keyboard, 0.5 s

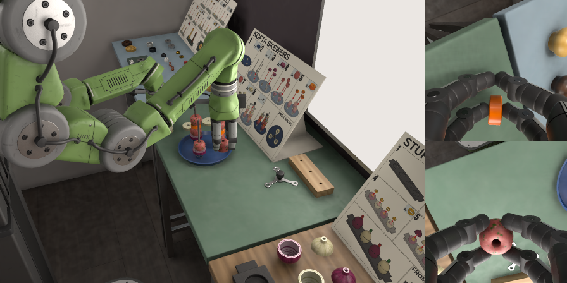R 21 600 806, 0 100 0, -8 0 100, 11, tips 18 -13 145, 18 13 145, -18 13 145, -18 -13 146. L -190 754 1229, 2 83 56, 3 -56 83, 0, tips 19 5 146, 18 -8 146, -18 -13 147, -18 13 147. Base. Camera 795, 0 59 80, 100 1 0

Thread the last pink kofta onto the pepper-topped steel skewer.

R> x11 L> f11 w1 i1 thumb 0 2 1 index 0 -1 1 middle 0 -1 0 ring 0 1 0
